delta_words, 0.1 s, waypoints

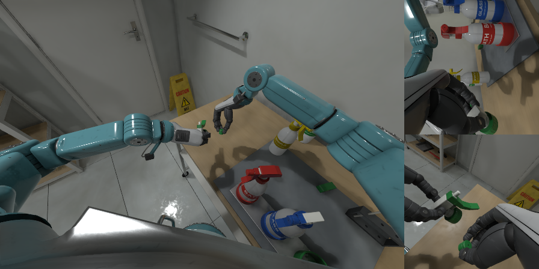R 79 403 344, -3 90 -43, -63 32 71, 9, tips 15 35 124, 22 61 125, 4 56 125. L -5 398 307, 34 69 64, -93 15 33, 13, tips 15 -30 124, 20 -60 124, 3 -56 126. Base. Camera 1396, 0 78 62, 100 0 0

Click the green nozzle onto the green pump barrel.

R left 17 up 19 away 1 tipnear 5 cw 2 close 9t501511497i499491497m500496499 L right 18 down 19 near 7 tipaway 6 cw 1 tipleft 1 close 13t500484496i500506498m501510495 B500500500
